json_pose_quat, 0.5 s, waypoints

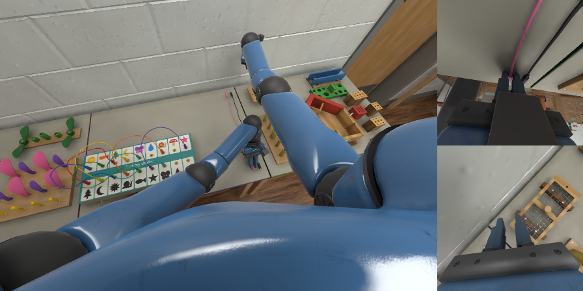R 819 -353 169, 37 -33 -87, -57 -82 6, 23. L 331 -233 17, -50 -3 -87, 5 -100 0, 11. Base. Camera 92 -13 769, 45 -9 -89, -20 -98 0
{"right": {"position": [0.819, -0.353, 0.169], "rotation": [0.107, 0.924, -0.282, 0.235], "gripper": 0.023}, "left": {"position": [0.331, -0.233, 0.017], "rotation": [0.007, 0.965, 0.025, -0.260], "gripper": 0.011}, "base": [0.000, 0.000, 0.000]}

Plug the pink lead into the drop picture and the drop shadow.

{"right": {"position": [0.823, -0.346, 0.166], "rotation": [0.104, 0.925, -0.274, 0.242]}, "left": {"position": [0.333, -0.227, 0.028], "rotation": [0.025, 0.968, 0.013, -0.250], "gripper": 0.000}}
